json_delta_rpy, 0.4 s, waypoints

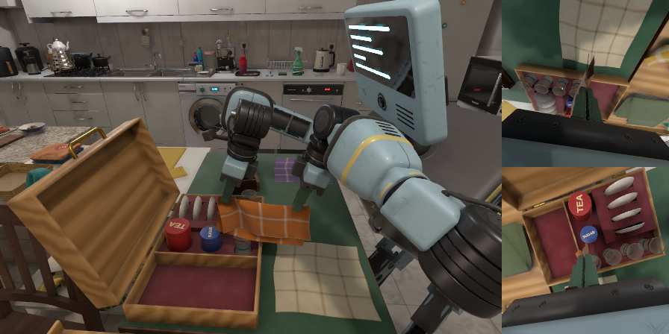R 526 -190 1008, 25 -18 -95, -60 -80 0, 2. L 395 -80 1007, 24 -19 -95, 61 79 0, 2. Base. Camera 737 342 1386, -41 -79 -46, -88 47 -1

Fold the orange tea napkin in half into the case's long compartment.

{"right": {"position": {"x": 5.0, "y": -0.6, "z": -0.5}, "rotation": {"roll": 0.0, "pitch": -0.3, "yaw": -0.6}, "grip": 0.00}, "left": {"position": {"x": 4.9, "y": -1.1, "z": -0.5}, "rotation": {"roll": 0.2, "pitch": 0.0, "yaw": 0.2}, "grip": 0.00}, "base": {"forward": 0.1, "left": -0.1, "turn_left": 0.0}}
